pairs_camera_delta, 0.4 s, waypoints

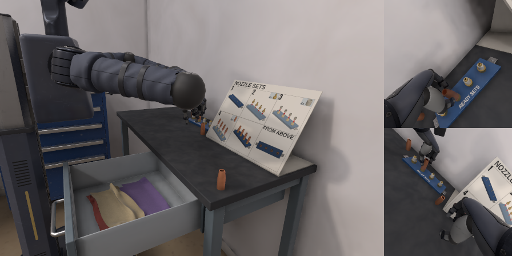R 0 -34 969, -3 96 29, 79 -16 60, 21, tips 15 22 124, 15 72 126, 7 43 73, -10 40 66, -21 39 60. L 41 -82 1243, -3 96 29, -97 5 -25, 7, tips 16 -32 124, 16 -62 125, 7 -45 63, -10 -43 56, -22 -42 51. Base. Camera 1147, 3 -95 -30

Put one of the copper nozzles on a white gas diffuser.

R: position x=+1 y=+0 z=+1 rotation rx=+0.0 ry=+0.0 rz=+0.0 grip=+1 thumb thumb_x=+0 thumb_y=+0 thumb_z=+0 index index_x=+0 index_y=+0 index_z=+0 middle middle_x=+0 middle_y=+0 middle_z=+0 ring ring_x=+0 ring_y=+0 ring_z=+0 little little_x=+0 little_y=+0 little_z=+0 | L: position x=-1 y=-2 z=+0 rotation rx=-0.1 ry=-0.1 rz=+0.4 grip=-7 thumb thumb_x=+3 thumb_y=-15 thumb_z=-5 index index_x=+2 index_y=+16 index_z=-5 middle middle_x=+0 middle_y=+0 middle_z=+0 ring ring_x=-1 ring_y=+0 ring_z=+0 little little_x=+0 little_y=+0 little_z=+0 | base forward=+0 left=+0 turn_left=+0.0
